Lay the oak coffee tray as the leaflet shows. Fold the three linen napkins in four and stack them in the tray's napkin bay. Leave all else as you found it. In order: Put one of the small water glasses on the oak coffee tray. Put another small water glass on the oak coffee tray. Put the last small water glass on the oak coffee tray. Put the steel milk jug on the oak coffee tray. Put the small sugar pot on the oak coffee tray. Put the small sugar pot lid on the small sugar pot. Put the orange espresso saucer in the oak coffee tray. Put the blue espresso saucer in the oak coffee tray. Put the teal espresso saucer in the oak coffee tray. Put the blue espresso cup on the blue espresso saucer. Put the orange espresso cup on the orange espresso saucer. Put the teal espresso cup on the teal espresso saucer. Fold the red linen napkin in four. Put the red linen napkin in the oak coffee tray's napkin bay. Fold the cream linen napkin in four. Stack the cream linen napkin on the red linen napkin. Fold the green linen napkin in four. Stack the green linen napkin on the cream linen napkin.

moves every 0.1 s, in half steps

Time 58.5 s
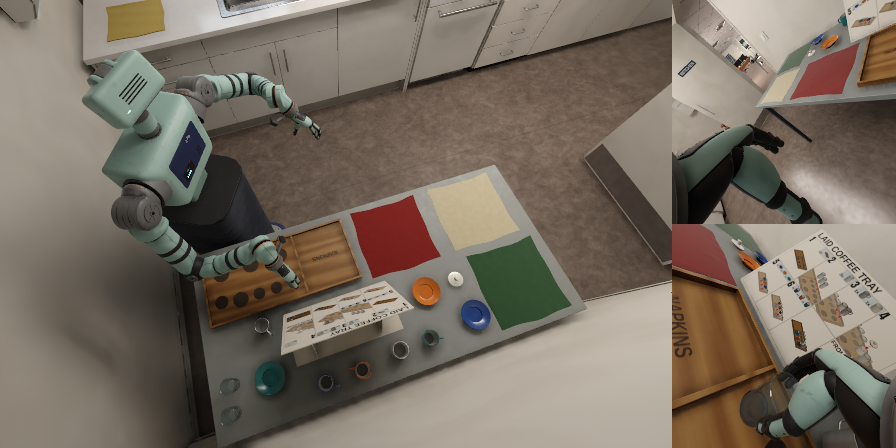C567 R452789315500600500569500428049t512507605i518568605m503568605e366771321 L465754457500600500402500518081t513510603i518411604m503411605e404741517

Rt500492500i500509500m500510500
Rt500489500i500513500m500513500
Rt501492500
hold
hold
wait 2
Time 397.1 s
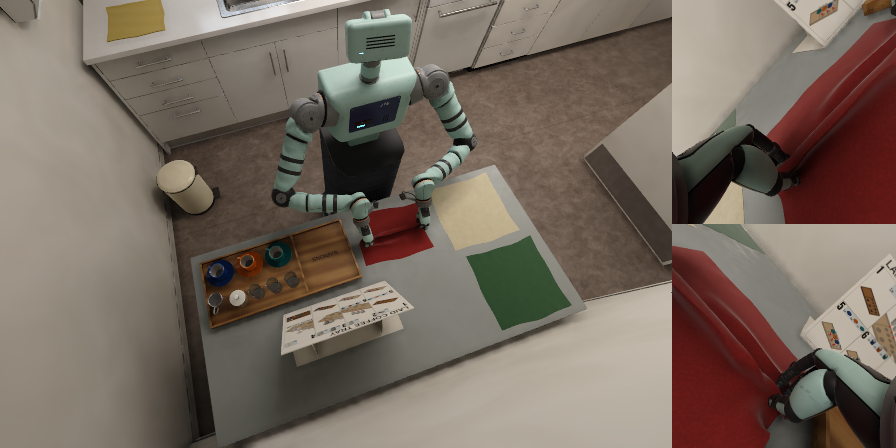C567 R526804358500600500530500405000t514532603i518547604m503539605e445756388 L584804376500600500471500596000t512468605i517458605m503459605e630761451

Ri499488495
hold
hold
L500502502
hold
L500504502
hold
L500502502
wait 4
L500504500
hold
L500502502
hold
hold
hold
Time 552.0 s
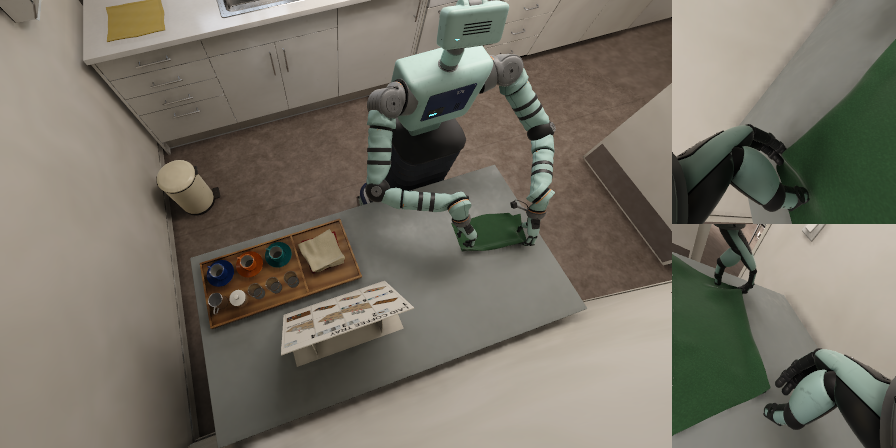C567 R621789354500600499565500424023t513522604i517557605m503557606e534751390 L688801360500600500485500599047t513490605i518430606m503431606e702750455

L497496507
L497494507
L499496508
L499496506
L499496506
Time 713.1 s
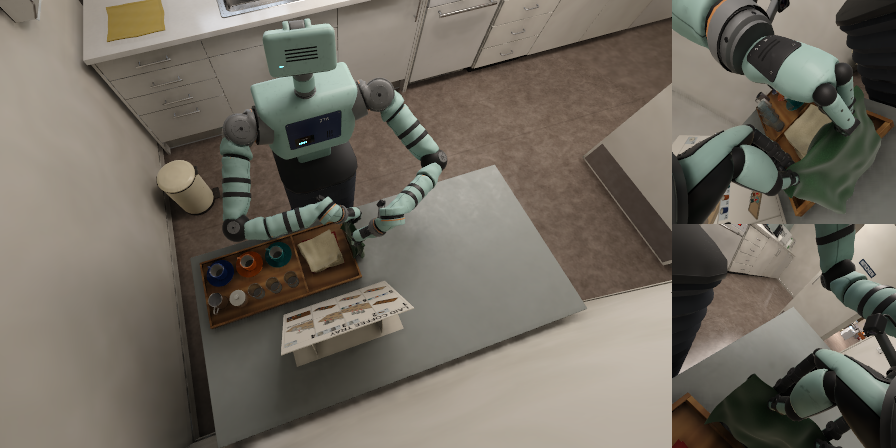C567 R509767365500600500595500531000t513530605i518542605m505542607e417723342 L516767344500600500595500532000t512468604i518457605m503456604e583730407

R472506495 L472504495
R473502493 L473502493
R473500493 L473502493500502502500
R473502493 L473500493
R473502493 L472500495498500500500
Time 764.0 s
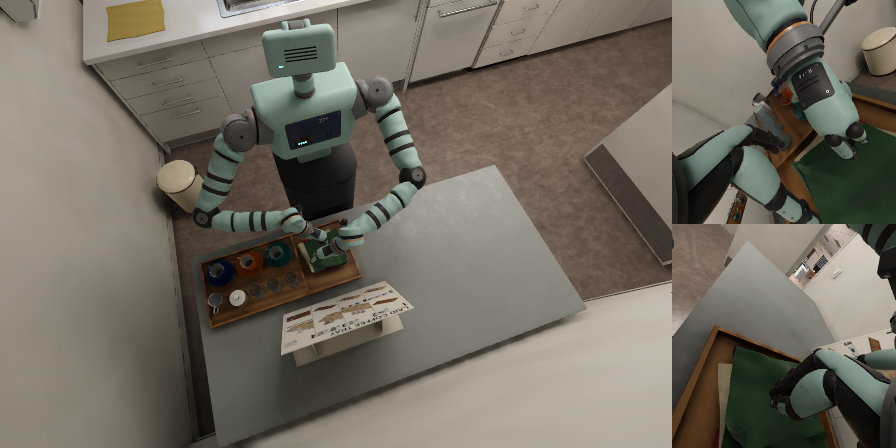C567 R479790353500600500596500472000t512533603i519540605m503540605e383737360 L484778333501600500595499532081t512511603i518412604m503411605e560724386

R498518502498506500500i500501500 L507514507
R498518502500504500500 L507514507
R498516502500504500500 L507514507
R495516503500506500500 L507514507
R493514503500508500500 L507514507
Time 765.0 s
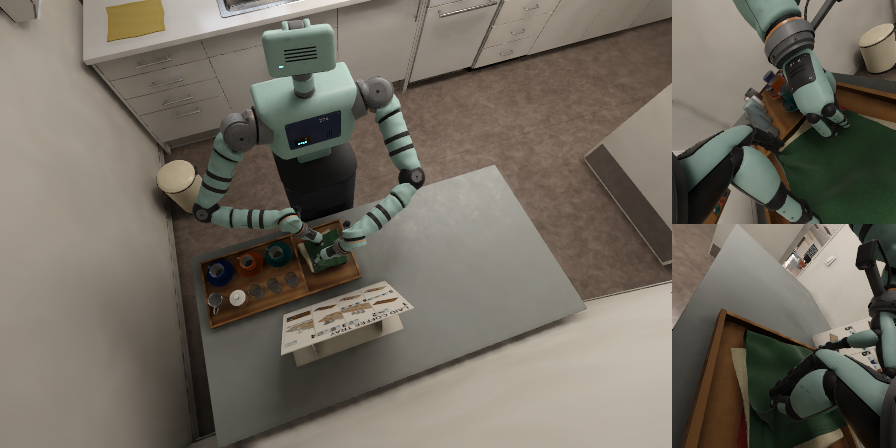C567 R474798355501600500593499463000t512533603i518540605m503540605e380743367 L487788335501600500595499532081t512511603i518411604m503411605e561729389

R480498508i500500499m500498500 L504514501
R482498509t502512496i499494497m501495498 L505512497
R482498511t503522491i498488494m501492496 L503512493
R482498511t504526488i498485492m501491495 L503512493
R484498509i498486492 L503510494
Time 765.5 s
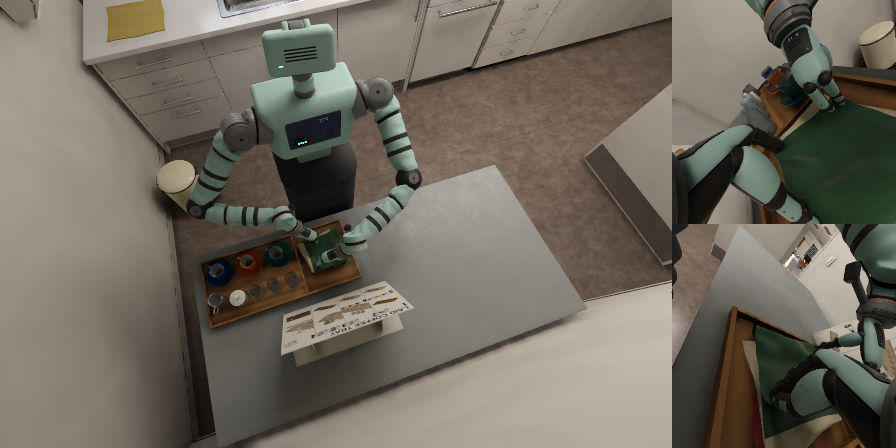C567 R469798357501600500593499463000t511537603i517539604m504539605e375741370 L488792333501600500595499531081t512511603i518411604m503411605e559731390

R486498508 L503508496
R491498506t505522489i498485492 L504506499
R495498505 L502502498
L502500500
R500498502
Rt505522489
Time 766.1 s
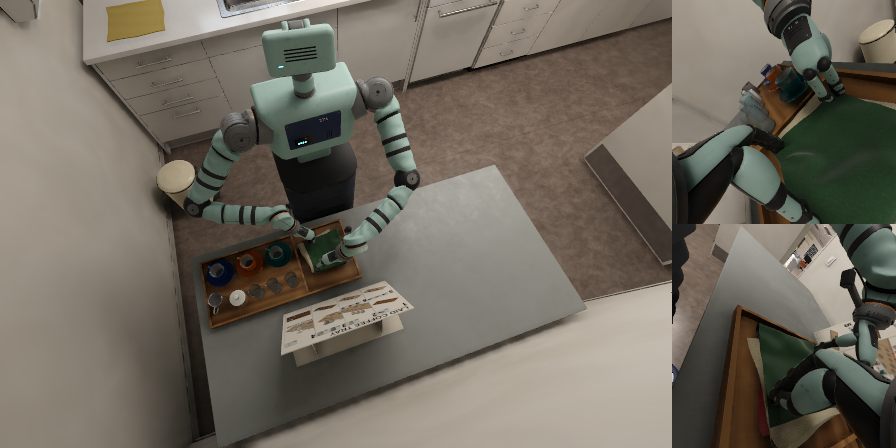C567 R467798358501600500593499463000t511539603i518538604m503539605e373740371 L488794332501600500595499531081t512511603i518411604m503411605e558732390

Ri497486492
hold
Ri497485492m501490495
Rt505522488
Rm501490494
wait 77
R502500502 L502502502
R502502502 L502508502
L500506502
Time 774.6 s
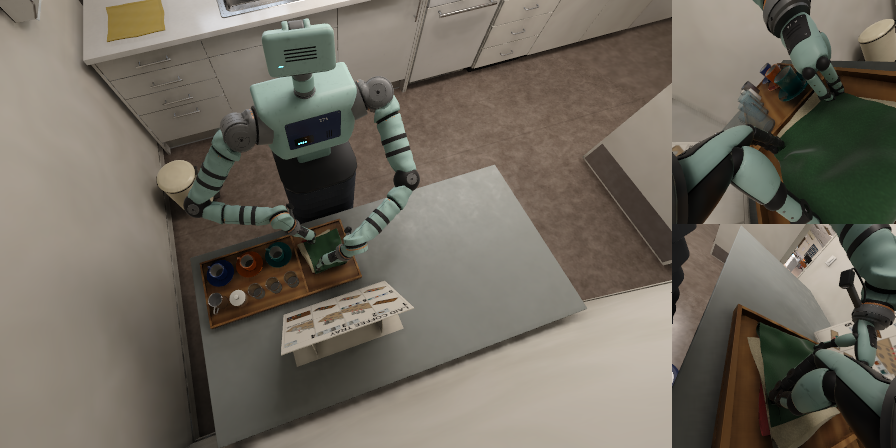C567 R467798358501600500593499463000t511539603i518537604m504539606e373740371 L488795332501600500595499532081t512511603i518411604m503411605e557733390

R500500502 L500504502
R500500502
R502500502 L502500502
L502500502
R502498502
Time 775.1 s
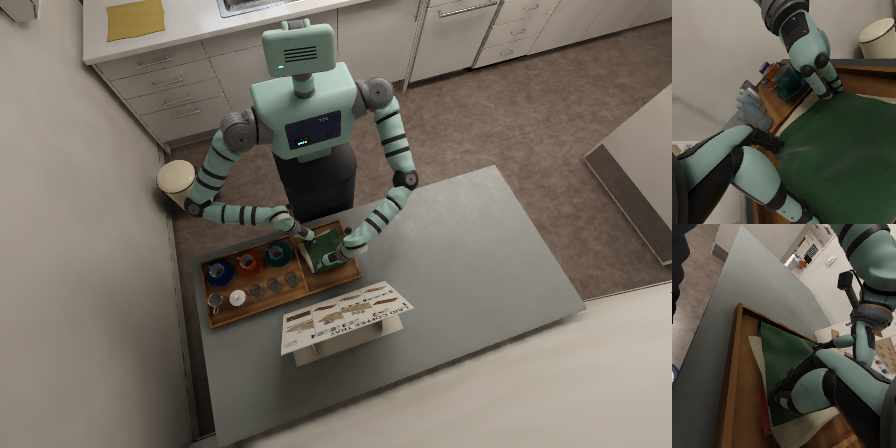C567 R467799358501600500593499463000t511539603i518537604m504539606e373740371 L488797332501600500595499532081t512511603i518411604m503411605e557734390

R502500502 L500500502m501499500
hold
hold
hold
hold
hold
hold
hold
hold
Lm499500500
hold
hold
hold
hold
hold
hold
hold
hold
Lm501500500
hold
hold
hold
hold
hold
Lm500501501
hold
hold
Lm499500500
hold
hold
hold
Lm500500499
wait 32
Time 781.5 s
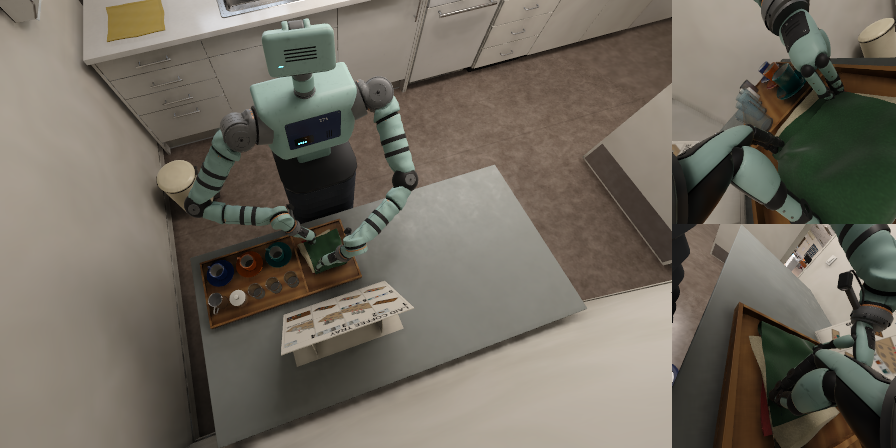C567 R467800358501600500593499463000t511539603i518537604m504539606e373741371 L488797332501600500595499532081t512511603i518411604m503411605e556734390

R500498502 L501500504
R500500502 L501502504
L502504502
R502500502
L502502502m501500501
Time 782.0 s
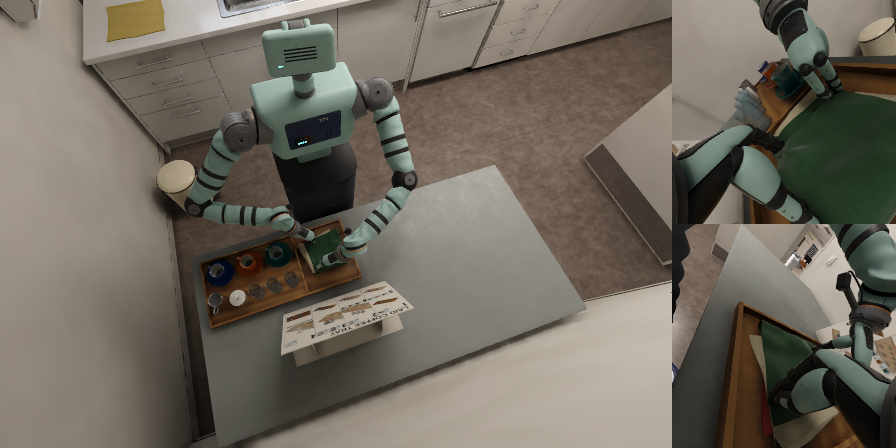C567 R467800358501600500593499463000t511539603i518537604m504539605e373741371 L488798332500600500595500531081t512511603i518411604m503411605e556735390

L502502502
R502500502m501490494
L502500502
hold
L502500502t501499500
R500500502
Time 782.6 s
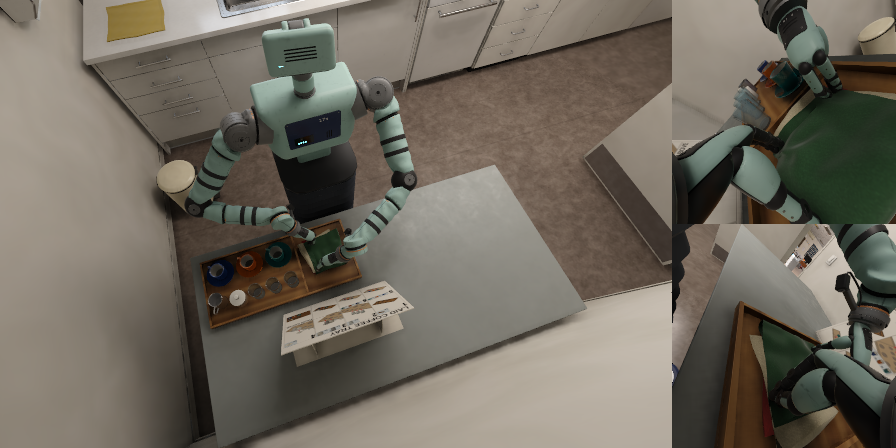C567 R467800358501600500593499463000t511539603i518537604m503539605e373741371 L488799332501600500595500532081t512511603i518411604m504410606e556735391

hold
Lm499500500
hold
hold
Lm500500499
Lt500501500
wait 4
Lm500500501
Lt501499499
hold
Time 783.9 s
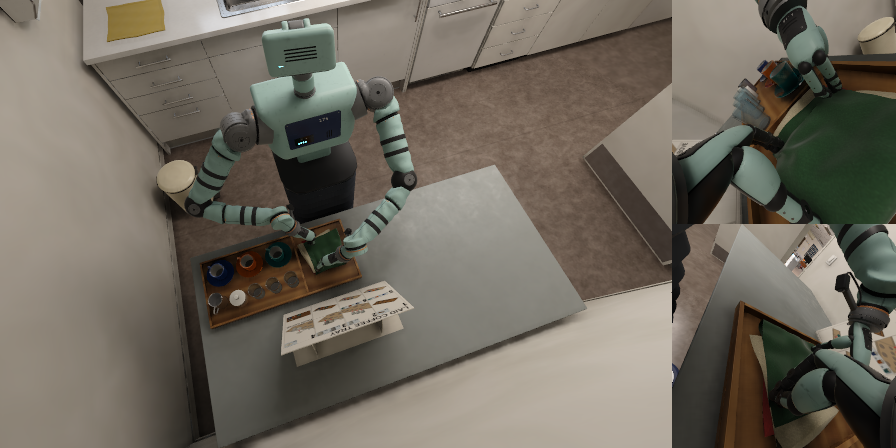C567 R467800358501600500593499463000t511539603i518537604m503539605e373741372 L488799332501600500595499531081t513511603i518411604m503410605e556735391

Lt501499499
Lt500499500
Lt500499501
Lt499500501
hold
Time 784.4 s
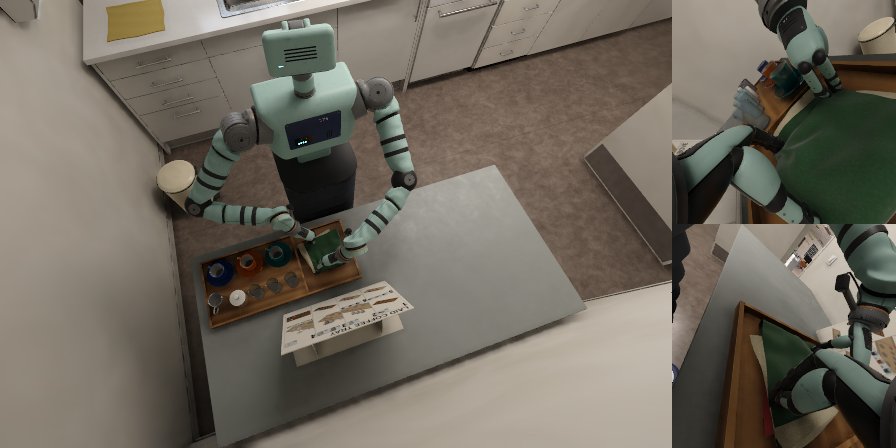C567 R467800358501600500593499463000t511539603i518537604m503539605e373741372 L488799332500600500595500532081t513510603i518411604m503410605e556735391

Lt500501500m500501500
Lt500501500
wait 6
Lt500499500
hold
hold
Lt500499500
hold
Lm501500500
Lt500499500
hold
Lt500499500
Lt500498500
Lm499500500
Lt500502501
Lt500503500
Lt500503500
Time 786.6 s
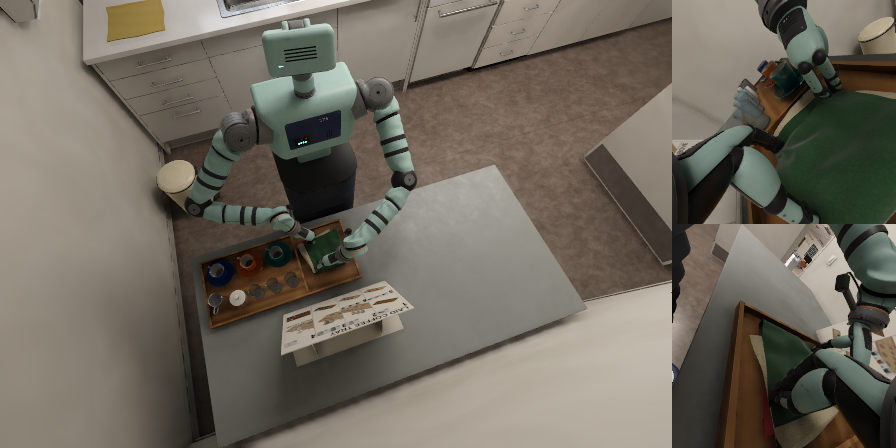C567 R467800358501600500593499463000t511539603i518537604m503539605e373741372 L488799332501600500595500532081t513509603i518411604m503410605e556735391

Lt500502500
hold
hold
hold
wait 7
R502492502 L500494502
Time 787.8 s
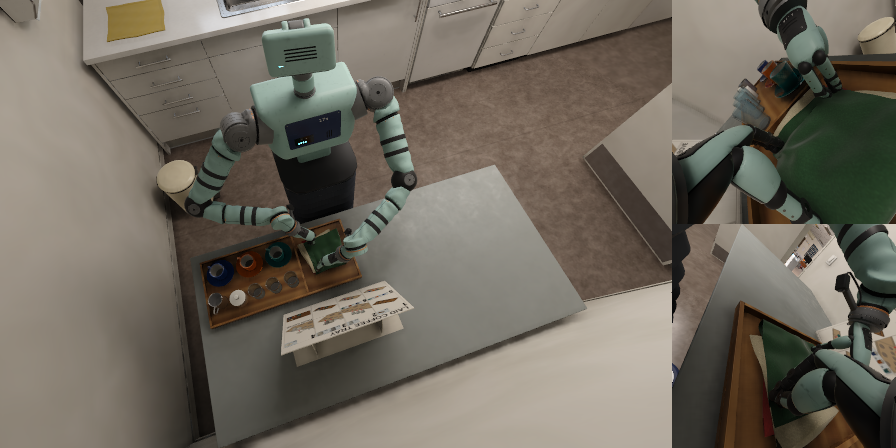C567 R467800358501600500593499463000t511539603i518537604m503539605e373741372 L488799332501600500595499532081t513511603i518411604m503410605e556735391

R502484502500500502500 L498486502
R502476502502498502500 L498478502
R502470500 L498472502
R506466499500498500500 L498468502500500502500
R511462496 L498464502
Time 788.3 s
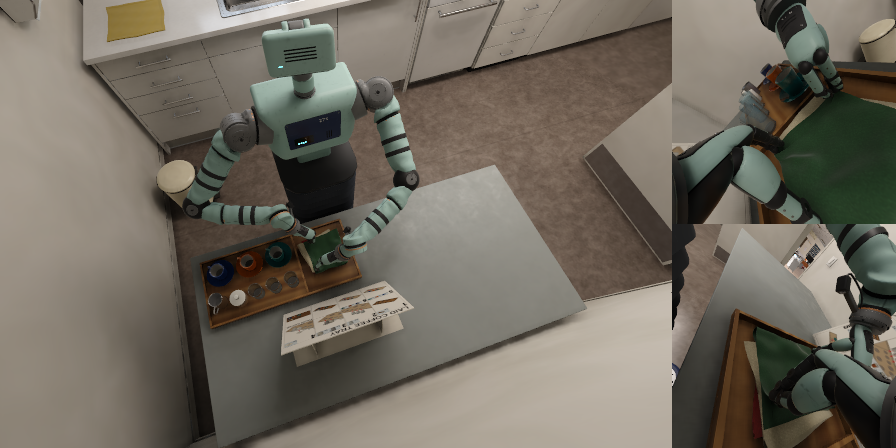C567 R467794358500600500593500464000t511539603i518537604m503539605e373738369 L488793332500600500595500532081t513511603i518411604m503410605e557732390

R515462497500496500500 L500462502
R515464497 L502464502
R517464495500496500500t502499501i500503501m501502500 L504464503
R519466495500494500500t501498501i501504502 L503462505
R523468496500494500500t501497501i501504501m500502500 L503462505
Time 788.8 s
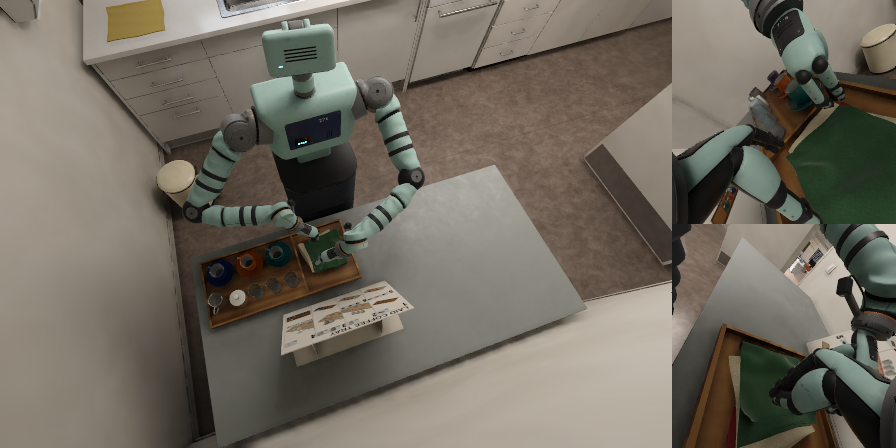C567 R471785356500600500595500468000t511538604i518541605m503541606e376734363 L488784332500600500595500532081t513511603i518411604m503410605e561728388

R525470495500494500500t501500500i501500500 L501464504
R523474496500494500500t500499500 L501470504
R519480497500494500500 L503474505
R515484499500496500500 L501478504
R510486500500498500500i500501500 L501484504
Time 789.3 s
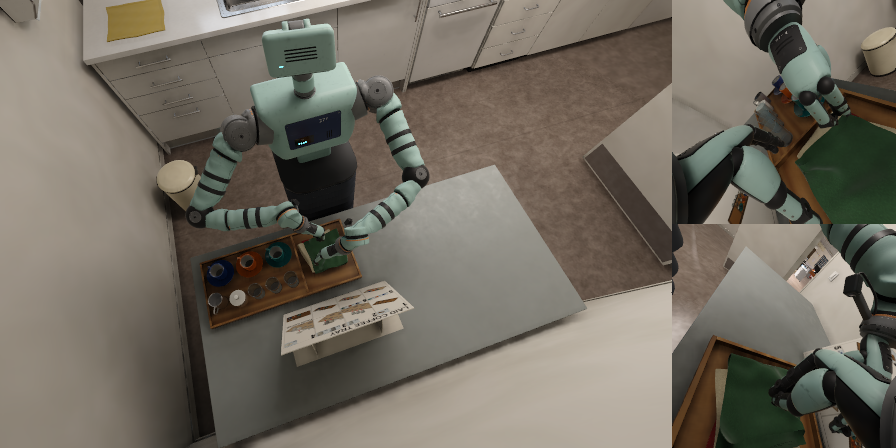C567 R477779354499600500596501473000t511537604i519540605m503542606e381732357 L488777332500600500595500532081t513511603i518411604m503410605e563723387

Rt500500499
R502496502
R502498502
Rt501502499i500501500
R500496502t501501500i501501501 L502496502500498500500
R500490500t500490503i502511503m499510503 L509486506500494500500
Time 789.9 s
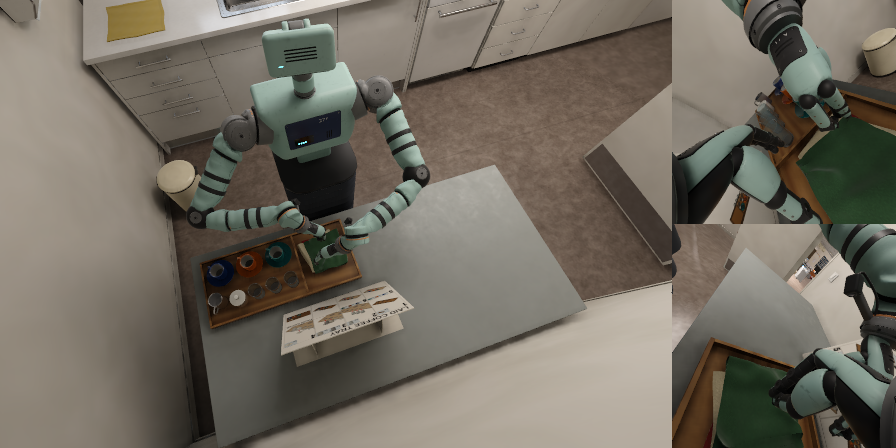C567 R477778354500600501596501473000t511536603i519540605m503542606e382732357 L488775332500600500594500533081t513511603i518411604m503410605e563723387

R498482498498504500500t500470504i503531504m498531504 L517474509500488500500
R496472497498508500500t498454499i501543500m499541501 L526462513500482500500
R497464495500508500500t501460497i499538497m501538497 L534456517500478500500
R496462491500510500500t501475496i498525495m502523496 L539460522500474500500
R494462491500512500500i498513496m502511497 L541468522500470500500
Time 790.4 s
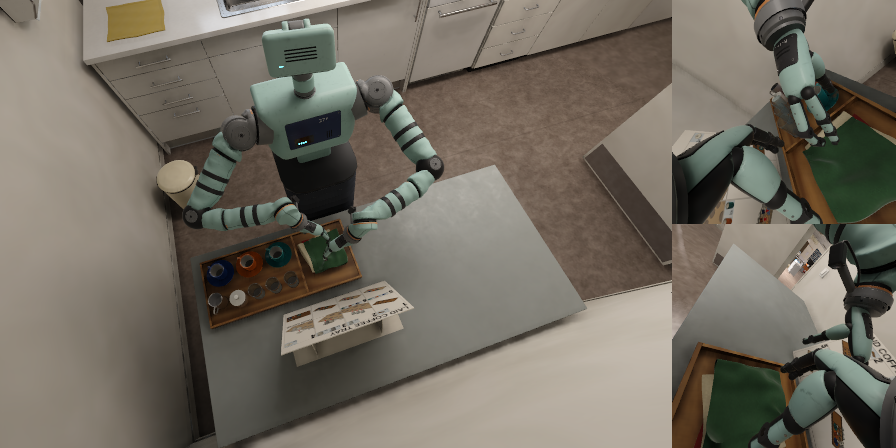C567 R476770351500600500594500465081t511490603i520585606m502587606e381728355 L497766336500600500586500552081t513511603i518411604m503410605e574717391

R494466489500514500500t501497499i498507498 L539478522500470500500
R492474488500514500500t501500500 L537486521500470500500
R490480488500516500500 L537490521502470500500
R488484488498518500500i499500500 L537490521502470500500
R488486488498518500500 L537488521500470500500
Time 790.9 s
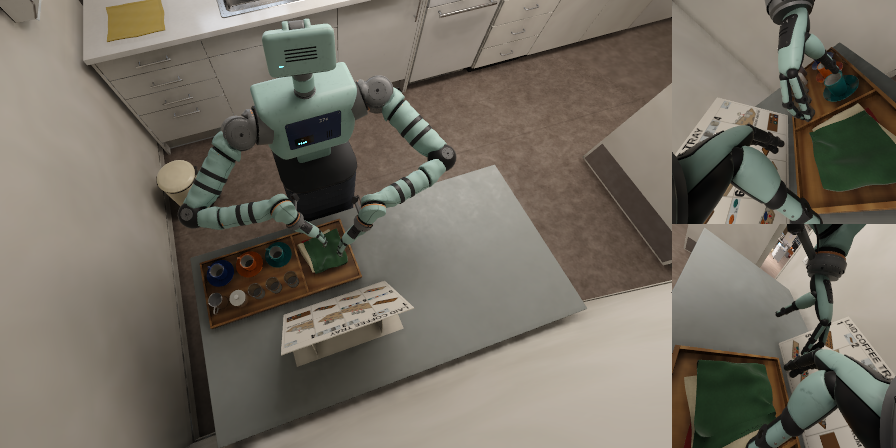C567 R473764348500600500587500451081t512489603i518589604m503590605e379724354 L507763342500600500567500574081t513511603i518411604m503410605e584714399

R488486488500516500500 L536488523500468498500
R488486486500516500500 L536490523500468498500
R490486486500518500500 L537490521500470500500
R490486488500518502500 L537488519500470500500
R488486488500516502500 L537488521500470500500
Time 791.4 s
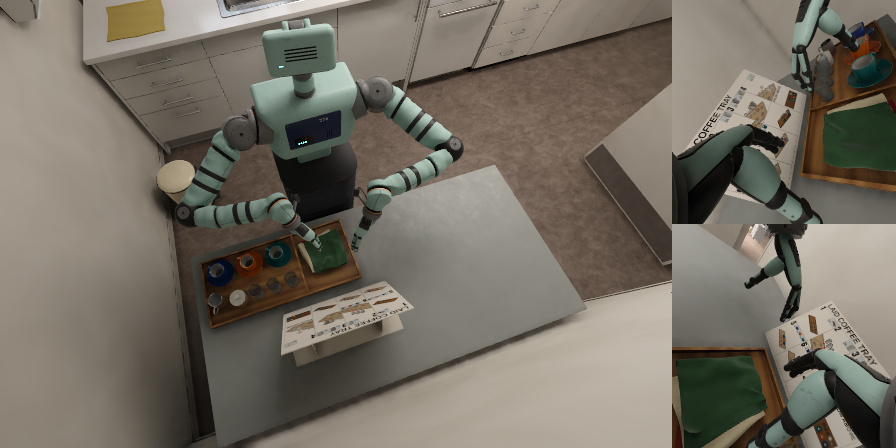C567 R470761343500600500578500438081t512489603i518589604m503590605e378722354 L518760347500600499542501591081t513511603i518411604m503410605e590712406

R488486488500516500500 L535488521500470500500
R488486488498518500500 L535488521500470498500
R488486488498518500500 L536490523502470498500
R488486486500516500500 L535490521502470500500
R492488488500514500500 L531490518500472500500
